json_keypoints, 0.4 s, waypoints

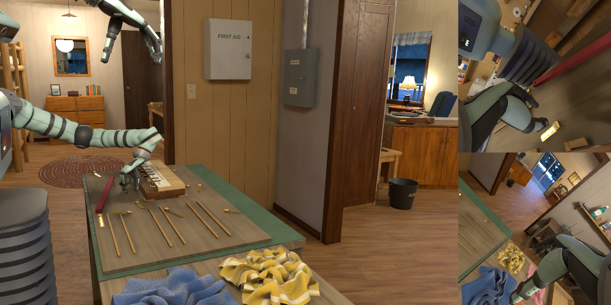R 379 -413 521, 0 0 -100, 100 0 0, 81, tips 13 -10 103, 18 89 104, 3 90 105. L 441 120 70, 6 -16 -98, 94 34 0, 14, tips 13 -21 105, 13 -58 105, 5 -37 62. Base. Camera 258 -1178 506, 39 89 -23, 92 -40 1
{"right": {"points": [379.6, -412.9, 640.5, 328.9, -412.5, 520.7, 429.5, -412.7, 520.3], "thumb": [12.6, -10.3, 103.3], "index": [17.8, 89.0, 104.3], "middle": [3.4, 89.6, 105.3]}, "left": {"points": [433.8, 139.0, 188.2, 456.8, 125.3, 70.0, 424.9, 113.8, 70.0], "thumb": [13.2, -20.9, 104.8], "index": [13.0, -58.3, 105.3], "middle": [5.4, -36.5, 62.4]}, "base": [0.0, 0.0, 0.000]}

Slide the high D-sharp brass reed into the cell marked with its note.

{"right": {"points": [379.8, -413.3, 640.3, 329.1, -412.9, 520.5, 429.7, -413.0, 520.2]}, "left": {"points": [425.8, 123.1, 169.6, 447.7, 100.3, 52.6, 414.5, 93.0, 52.8], "thumb": [13.3, -21.1, 104.4], "index": [12.8, -58.0, 105.9], "middle": [5.4, -36.6, 62.6]}, "base": [0.0, 0.2, 0.000]}
